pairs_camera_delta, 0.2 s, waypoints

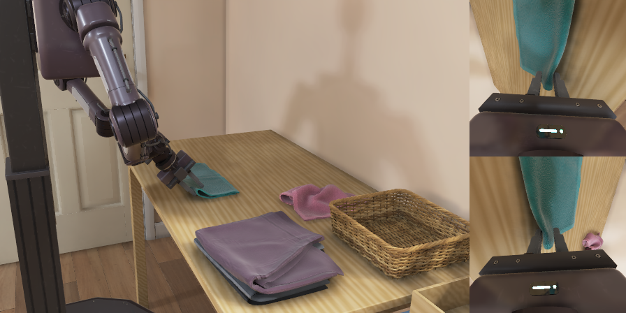R -120 99 1523, 59 62 52, 68 -72 10, 24. L -226 28 1727, 59 62 51, -68 72 -9, 24. Base. Camera 623, 1 -95 -33

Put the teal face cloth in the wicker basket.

R: position x=-15 y=+3 z=-7 rotation rx=-0.6 ry=-0.5 rz=+1.4 | L: position x=-15 y=+2 z=-7 rotation rx=-0.6 ry=-0.5 rz=+1.4
